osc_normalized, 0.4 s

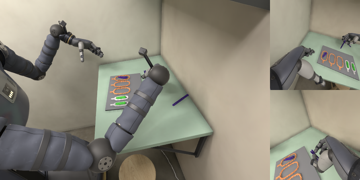R 634 -42 92, -20 73 -66, 97 26 -1, 0, tips 18 35 107, 19 54 108, 6 44 65, -10 42 58, -21 41 52. L 457 231 143, 3 -69 -72, -99 -14 9, 96, tips 15 12 123, 21 -106 124, 4 -106 125, -13 -107 122, -28 -104 102. Base. Camera 324 -533 491, 34 69 -65, 86 -51 -10

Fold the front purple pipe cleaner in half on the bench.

[0.015, -0.061, -0.030, 0.154, 0.033, 0.001, 1.00, 0.000, 0.000, 0.000, 0.000, 0.000, 0.000, 0.000, 0.000, 0.000, 0.000, 0.000, 0.000, 0.000, 0.000, 0.000, 0.000, 0.000, 0.000, 0.000, 0.000, 0.000, -1.00, 0.000, 0.000, 0.000, 0.000, 0.000, 0.000, 0.000, 0.000, 0.000, 0.000, 0.000, 0.000, 0.000, 0.000, 0.000, 0.000, 0.000, 0.000]
